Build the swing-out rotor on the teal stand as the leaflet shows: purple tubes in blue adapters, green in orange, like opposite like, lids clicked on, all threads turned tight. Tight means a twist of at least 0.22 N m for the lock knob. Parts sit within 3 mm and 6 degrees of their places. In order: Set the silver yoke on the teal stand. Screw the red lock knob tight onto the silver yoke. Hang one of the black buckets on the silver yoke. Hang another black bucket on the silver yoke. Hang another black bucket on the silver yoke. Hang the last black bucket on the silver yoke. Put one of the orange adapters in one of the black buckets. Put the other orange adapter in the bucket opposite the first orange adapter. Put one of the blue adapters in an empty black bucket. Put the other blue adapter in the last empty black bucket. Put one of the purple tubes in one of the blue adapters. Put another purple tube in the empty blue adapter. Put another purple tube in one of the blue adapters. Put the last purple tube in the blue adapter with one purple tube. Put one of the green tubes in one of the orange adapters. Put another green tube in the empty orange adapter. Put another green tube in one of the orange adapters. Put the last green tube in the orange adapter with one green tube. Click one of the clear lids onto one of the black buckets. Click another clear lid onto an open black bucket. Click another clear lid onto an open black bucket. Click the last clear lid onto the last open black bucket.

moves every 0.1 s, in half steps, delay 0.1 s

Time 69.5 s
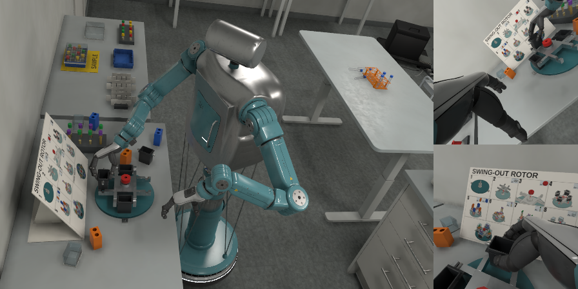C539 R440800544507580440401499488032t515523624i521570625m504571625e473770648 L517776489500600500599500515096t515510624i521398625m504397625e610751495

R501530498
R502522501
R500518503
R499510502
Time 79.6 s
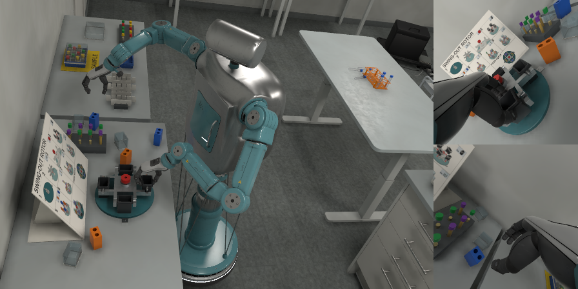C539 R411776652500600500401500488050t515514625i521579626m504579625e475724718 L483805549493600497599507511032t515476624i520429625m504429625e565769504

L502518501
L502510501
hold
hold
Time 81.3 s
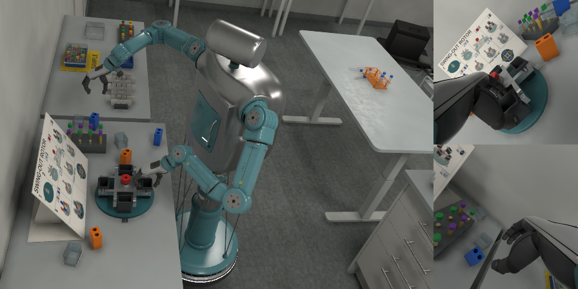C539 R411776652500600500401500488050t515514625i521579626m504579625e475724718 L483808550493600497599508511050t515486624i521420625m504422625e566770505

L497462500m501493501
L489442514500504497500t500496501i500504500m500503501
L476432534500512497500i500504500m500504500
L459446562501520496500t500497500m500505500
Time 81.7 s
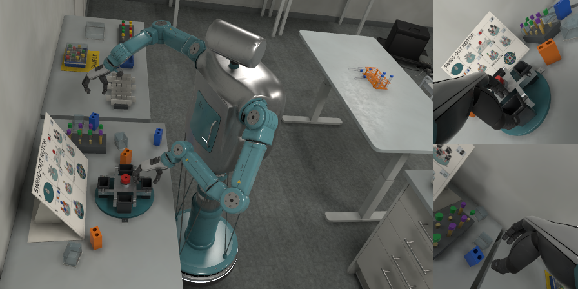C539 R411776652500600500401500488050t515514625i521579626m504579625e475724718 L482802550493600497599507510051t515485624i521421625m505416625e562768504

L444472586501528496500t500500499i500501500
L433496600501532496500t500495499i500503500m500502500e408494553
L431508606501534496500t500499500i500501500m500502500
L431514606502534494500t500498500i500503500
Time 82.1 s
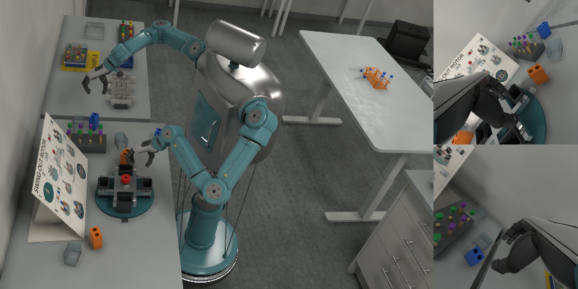C539 R411776652500600500401500488050t515514625i521579626m504579625e475724718 L472795567496600498600504492044t515482624i521425625m504421625e545767512

L432518604501534496500t500502501i500499500m500503500
L443522587502528497500
L459522559501520498500t500501500
L477520533502512501500
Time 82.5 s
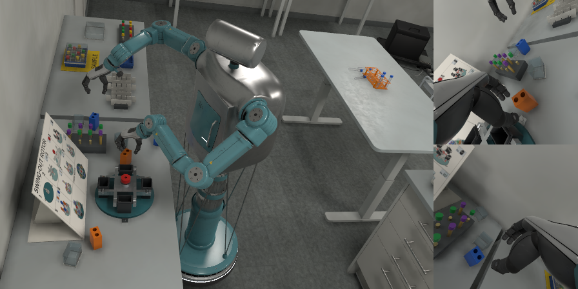C539 R411776652500600500401500488050t515514625i521579626m504579625e475724718 L457799589500600499595500468042t515482625i521425625m504425625e528763529

L490514513
hold
L500504500500500500500
hold
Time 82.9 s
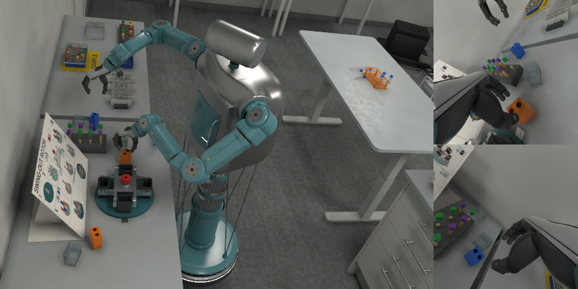C539 R411776652500600500401500488050t515514625i521579626m504579625e475724718 L455801592500600500593500464041t515481624i521425625m504425625e527764531

L500500500
hold
L500502500
L500512500
L500522500t500498500i500503500m500503500
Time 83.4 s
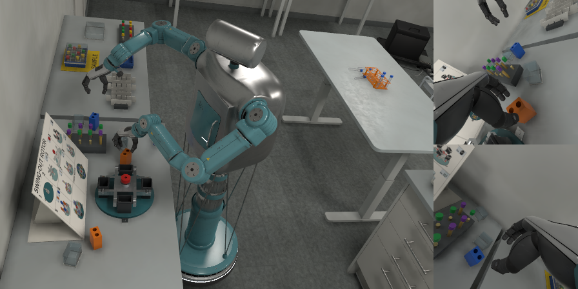C539 R411776652500600500401500488050t515514625i521579626m504579625e475724718 L455802592500600500593500464041t515481624i521425625m504425625e527764531

L500528500t500492500i500509500m500508500
L500528500t500494500i500506500m500506500
L500518500t501489498i500507498m500503499
Lt500500501i500502500m500502500
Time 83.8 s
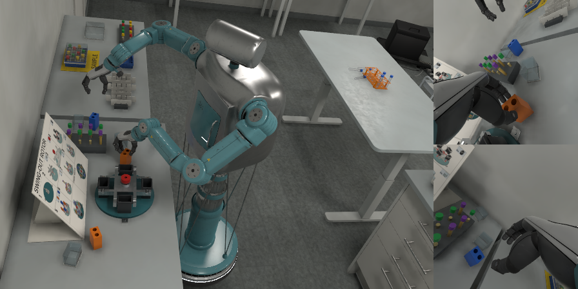C539 R411776652500600500401500488050t515514625i521579626m504579625e475724718 L455807592500600500593500464029t515475624i521432625m504431625e529766532

Lt500502500i500499500m500505500
Lt500495499i500503500m500502500
Lt502476493i499513496m500505498
Lt504462485i499523492m500509496
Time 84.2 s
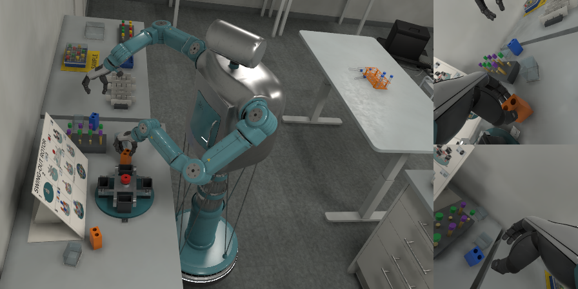C539 R411776652500600500401500488050t515514625i521579626m504579625e475724718 L455807592500600500593500464028t515475624i521433625m504433625e529766532

Lt504461483i499525490m500512495
Lt505462482i499527489m500515494
hold
L500488500t504464484i499526490
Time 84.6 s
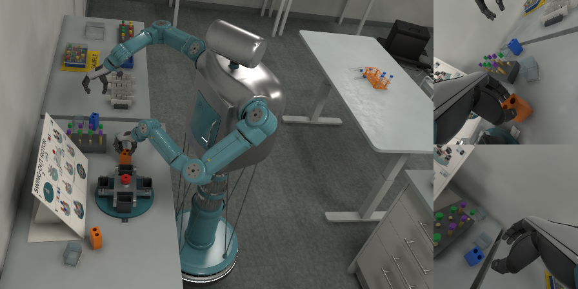C539 R411776652500600500401500488050t515514625i521579626m504579625e475724718 L455807592500600500593500464024t515472624i520433625m504433625e529766532

L500466497t504466486i500525491m501513495
L500440490500512500500t503469487i501522492m501512495e485472473
L503420477500530500500t502471489i501521493m501511496
L505416461500546500500t502473490i500520494m500510497
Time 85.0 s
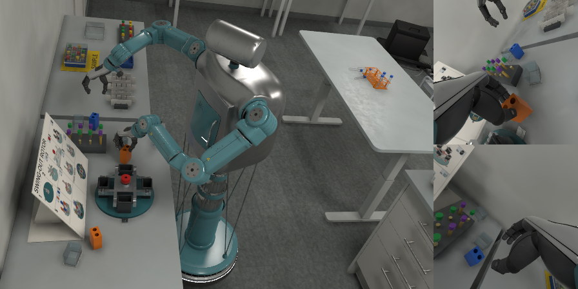C539 R411776652500600500401500488050t515514625i521579626m504579625e475724718 L455799591500600500591500459024t516472624i521433625m504433625e527763530

L508422453500556500500t502474491i499519494
L508434451501562498500t502475491i499518494m500510496
L506446449501564498500t502476492i500517495m501509497
L506460449502564501500t501477492i499516495m501508497
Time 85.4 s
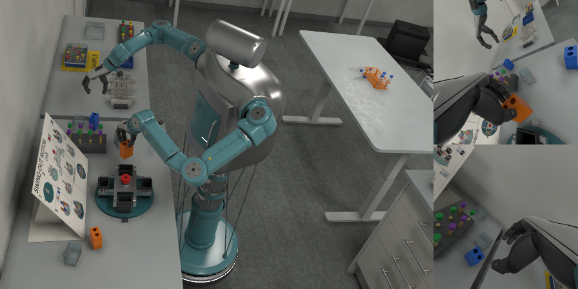C539 R411776652500600500401500488050t515514625i521579626m504579625e475724718 L457783580500600500563500422025t515473624i521433625m504433625e525750516

L506474449502564501500i499515495
L507488452500560500500t501478493
L505500458501552498500t502477492i500516495
L504516468500538500500t502475492i500517495m500509497
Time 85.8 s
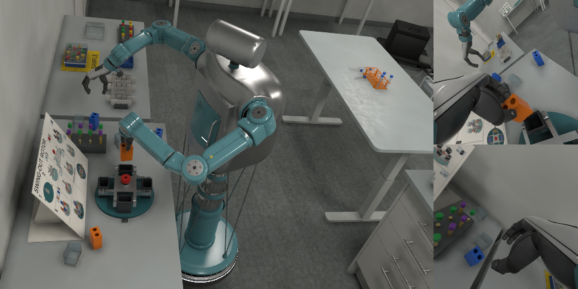C539 R411776652500600500401500488050t515514625i521579626m504579625e475724718 L458779571499600501529501404025t515473624i521433625m504433625e524746513

L502530481500522500500
L502532491498512499500t503474491i499517494m500510496
L501520498
L500508500
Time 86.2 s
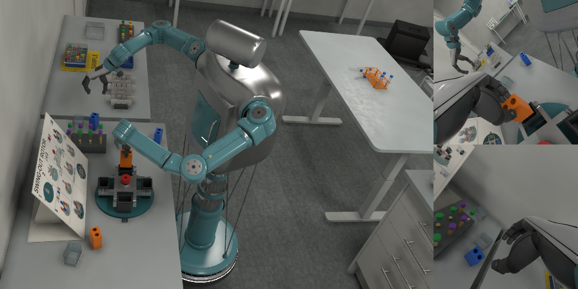C539 R411776652500600500401500488050t515514625i521579626m504579625e475724718 L459785567500600501514501401025t515473624i522434625m504433625e523746515

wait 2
L500500500
Lt503473490
hold
L500504500
L502512501
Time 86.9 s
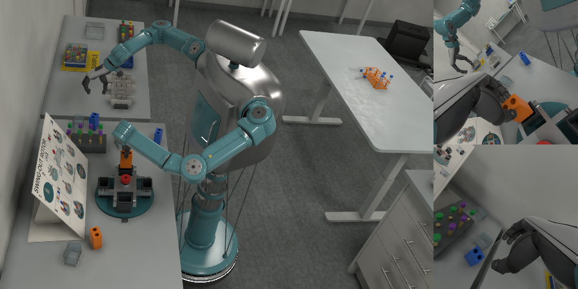C539 R411776652500600500401500488050t515514625i521579626m504579625e475724718 L459785568500600501514501401025t515473624i522434625m504433625e523746515

L502524501t503472490i499517494
L500536500
L500552500
L500562500
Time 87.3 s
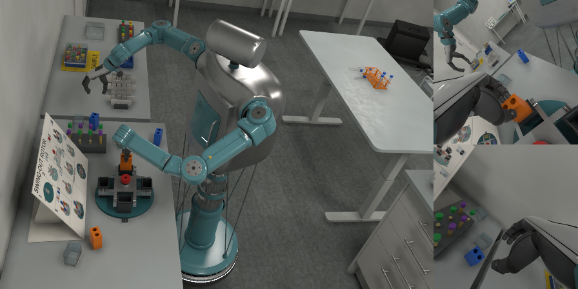C539 R411776652500600500401500488050t515514625i521579626m504579625e475724718 L459791568500600501514501401025t515473624i521434625m504433625e524748516

L500558500
L500546500
L500526500
L500510500t504473490
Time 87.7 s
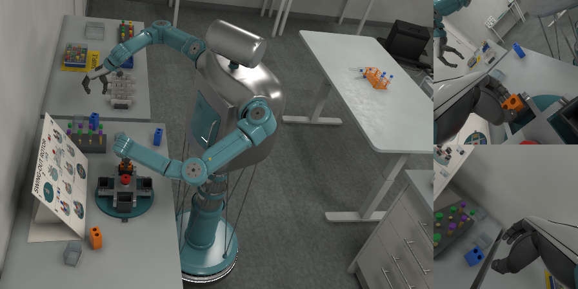C539 R411776652500600500401500488050t515514625i521579626m504579625e475724718 L459802568500600501514501401025t515473624i521434625m504433625e525753518

hold
hold
L500500500t502479493i499513496m500507497
L500502500t500493498i500505499m500502499
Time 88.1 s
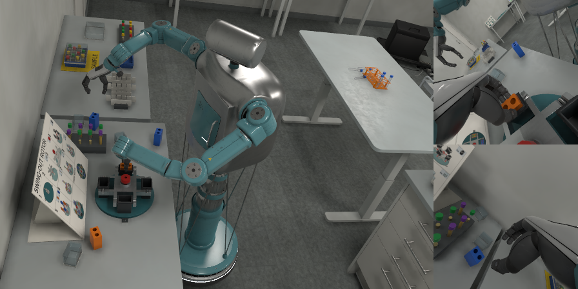C539 R411776652500600500401500488050t515514625i521579626m504579625e475724718 L459803568500600501514501401025t516473624i521433625m504433625e525753519

Lt500501500i500499500m500499500
Lt500501500m500499500
Lt500501500i500498500m500498500
L500496500500498500500t500502500i500498500m500498500
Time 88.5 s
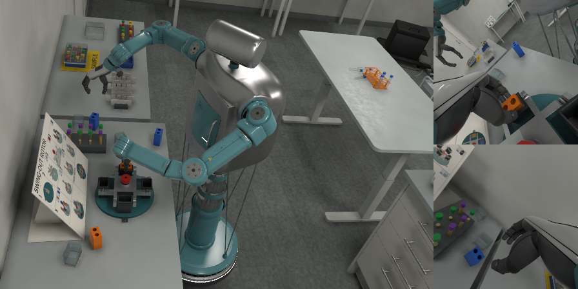C539 R411776652500600500401500488050t515514625i521579626m504579625e475724718 L459803568500600501514501401029t515475624i521432625m504431625e525754519

L500476497t500505500i500495500m500495500
L496454492500494500500t500504500i500496500m500497500
L485448471500480500500t500505500i500495500m500495500
L472454445500462500500
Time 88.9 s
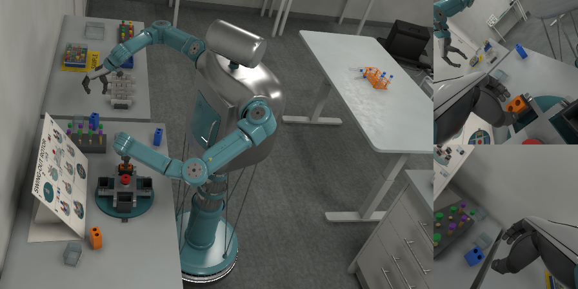C539 R411776652500600500401500488050t515514625i521579626m504579625e475724718 L458797566500600501518501402037t515479624i521427625m504427625e525752517

L459458425500446500500
L452462412500438500500e516474459
L451466406500434500500
L455468405500434500500
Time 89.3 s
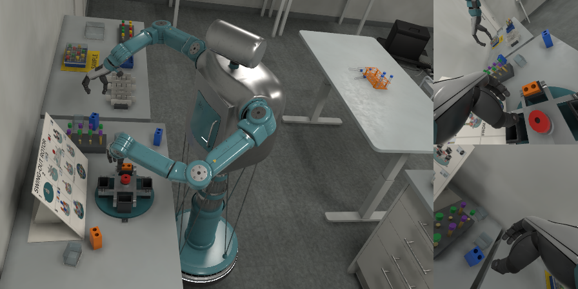C539 R411776652500600500401500488050t515514625i521579626m504579625e475724718 L449788550500600500554501416042t515482624i521425625m504425625e528748510

L462476405500434500500
L468484404500432500500
L477496402500432500500
L486506401499434502500
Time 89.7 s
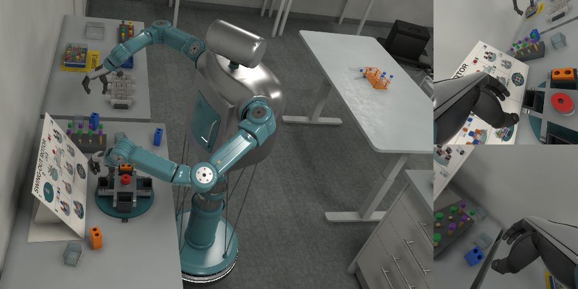C539 R411776652500600500401500488050t515514625i521579626m504579625e475724718 L442784530500600501587500452042t515482624i521425625m504425625e531744504

L497520399499434502500
L503530398500434500500
L511538397498432499500
L516544398498432499500
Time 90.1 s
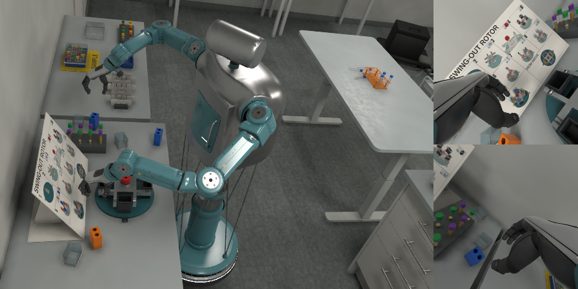C539 R411776652500600500401500488050t515514625i521579626m504579625e475724718 L441788509500600500600500498042t515482624i521425625m504424625e536745500

L518546398500436500500
L518546405500440500500
L515540428497454500500
L509534456497470500500
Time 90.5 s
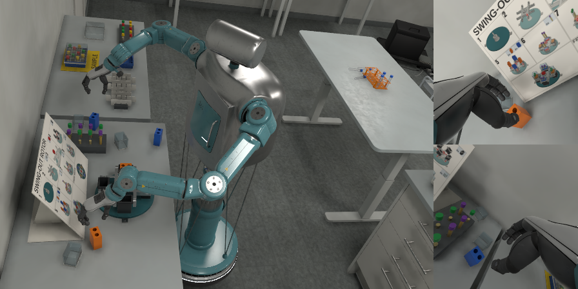C539 R411776652500600500401500488050t515514625i521579626m504579625e475724718 L445797488500600500591500542042t515482624i521425625m504424625e540748499

L505522481500486500500
L501512496
hold
hold
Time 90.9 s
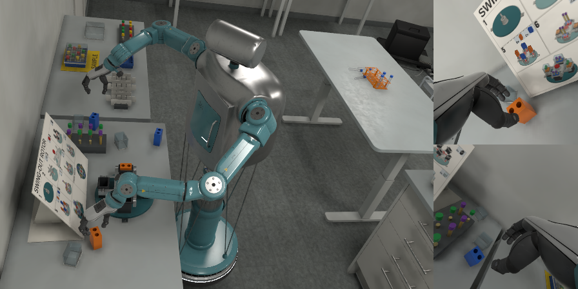C539 R411776652500600500401500488050t515514625i521579626m504579625e475724718 L445802484500600500587500550042t515482624i521425625m504424625e539750500

hold
L500512500
L501524498t500497500i500503500m500503500
L501530498498500499500t500491500i500508500m500508500
